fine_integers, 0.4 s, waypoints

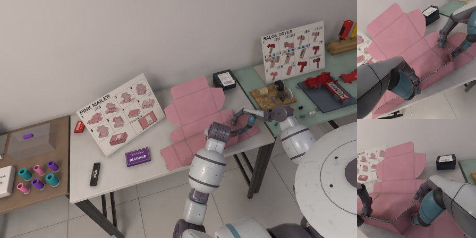R 718 -151 905, -5 70 -71, 100 7 -1, 47, tips 21 24 154, 30 91 155, 6 91 154. L 638 19 916, -15 0 -99, -99 -6 15, 0, tips 22 -48 153, 30 -65 154, 7 -65 154. Base. Camera -27 309 2029, 63 -12 -77, -31 -94 -11
71750,-15086,90505,-16896,-18082,-6924,4679,2122,2370,15363,3008,9069,15456,584,9110,15408,63791,1885,91553,22036,-20796,-1630,0,2245,-4802,15287,3047,-6521,15358,674,-6508,15415,0,0,0

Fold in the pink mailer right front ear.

72592,-9227,90878,-17765,-17873,-3769,4521,2127,2584,15259,3005,9043,15464,583,9115,15405,63699,1959,90674,22043,-20761,-1661,0,2572,-7862,13915,2868,-4825,14534,698,-5327,14849,-2,8,2
